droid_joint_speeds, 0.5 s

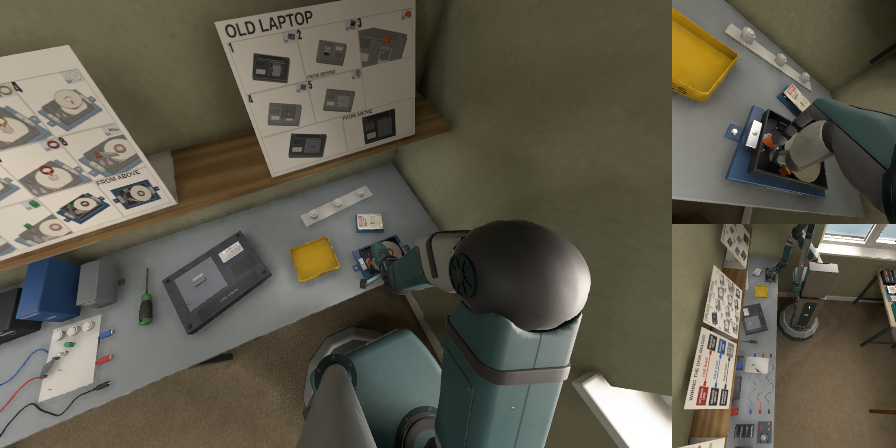R joints -71 38 135 -30 -1, 186 415 42, 1 0 -100, 31 95 0, 3, tips 15 33 124, 16 59 126, 6 44 70. Torso joints 629. Base. Head 68 62. Camera -36 233 801, 18 43 -88, 93 -38 0

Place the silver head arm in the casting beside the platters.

[0.00, 0.00, 0.00, -0.01, 0.00, 0.88, -0.001, -0.016, 0.000, -0.002, 0.022, 0.004, 0.000, 0.000, 0.000, 0.000, 0.000, 0.000, 0.000, 0.00, 0.00]
